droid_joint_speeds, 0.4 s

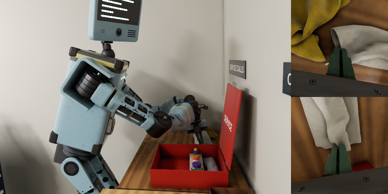R joints 71 -5 -60 64 29 -90 -26, 550 37 816, 23 -2 -97, 96 -17 23, 3. L joints 52 14 -15 82 28 -95 5, 583 234 821, 22 -17 -96, -18 -98 13, 3. Torso joints 461. Base. Camera 285 -1179 1285, -2 99 -16, 100 1 -6

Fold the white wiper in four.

[-0.03, 0.01, -0.04, 0.06, 0.02, -0.02, 0.05, 0.96, 0.00, 0.00, 0.00, 0.01, 0.00, 0.00, 0.00, 0.95, -0.001, 0.000, 0.000, 0.000]
